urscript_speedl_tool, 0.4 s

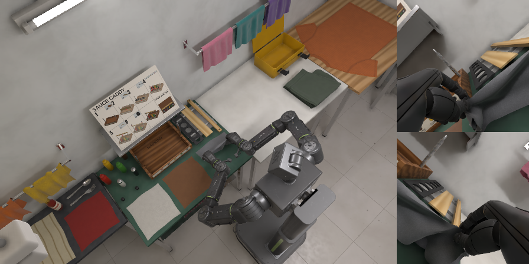R 20 1736 882, -31 88 37, -56 -48 67, 0, tips 17 41 102, 17 50 105, 6 44 104, -11 43 102, -23 44 92. L -120 1737 773, -31 88 37, 56 48 -68, 0, tips 15 -45 101, 19 -51 107, 3 -36 102, -10 -39 103, -23 -40 92. Base. Camera 1821, -9 87 48, 99 10 0

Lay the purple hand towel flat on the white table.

speedl(in_tool([0.000, -0.054, -0.002, -0.07, 0.01, 0.00]), a=5) # right
rq_move(255) # right
set_thumb([0.000, 0.000, 0.000]) # right
set_index([0.000, 0.000, 0.000]) # right
set_middle([0.000, 0.000, 0.000]) # right
set_ring([0.000, 0.000, 0.000]) # right
set_little([0.000, 0.000, 0.000]) # right
speedl(in_tool([-0.001, 0.055, 0.000, 0.07, -0.01, 0.01]), a=5) # left
rq_move(255) # left
set_thumb([0.000, 0.000, 0.000]) # left
set_index([0.000, 0.000, 0.000]) # left
set_middle([0.000, 0.000, 0.000]) # left
set_ring([0.000, 0.000, 0.000]) # left
set_little([0.000, 0.000, 0.000]) # left
set_base([0.000, 0.000, 0.000])
